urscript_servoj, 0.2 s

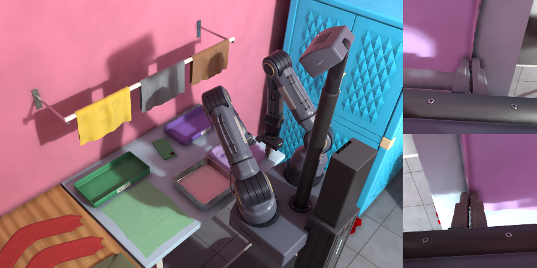R joints -23 50 -42 134 -102 -11 7, 307 -242 13, 1 0 -100, 100 -2 1, 2. L joints -28 61 12 114 -59 32 1, 315 -36 13, 0 0 -100, -100 2 0, 2. Torso joints 510. Base. Camera -486 996 1351, 54 -53 -65, -69 -72 2
servoj([-0.4074, 0.8644, -0.7403, 2.3342, -1.7842, -0.1963, 0.1238]) # right
rq_move(251) # right
servoj([-0.4871, 1.0675, 0.2067, 1.9894, -1.0247, 0.5538, 0.0139]) # left
rq_move(250) # left
set_torso([0.510])
set_base([0.000, 0.000, 0.0000])

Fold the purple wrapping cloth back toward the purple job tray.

servoj([-0.4125, 0.8732, -0.7475, 2.3263, -1.7931, -0.2047, 0.1356]) # right
rq_move(249) # right
servoj([-0.4833, 1.0748, 0.2027, 1.9852, -1.0273, 0.5513, 0.0114]) # left
rq_move(247) # left
set_base([0.000, 0.000, 0.0001])
